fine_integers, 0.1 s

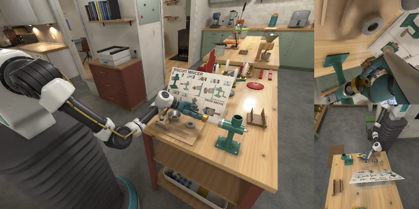R 437 -602 997, -16 -99 -4, 73 -9 -68, 10, tips 15 34 124, 24 59 126, 6 60 126, -10 43 56, -22 42 51. Base. Camera -173 -700 1492, 71 42 -56, 46 -89 -8
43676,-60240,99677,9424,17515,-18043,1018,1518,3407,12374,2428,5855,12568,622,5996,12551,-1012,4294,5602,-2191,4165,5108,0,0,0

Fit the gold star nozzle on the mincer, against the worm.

43327,-63083,99654,8584,17487,-18336,0,1611,4711,11976,2261,5144,12339,596,5306,12268,-1062,4257,5553,-2144,4132,5143,-1,-3,1
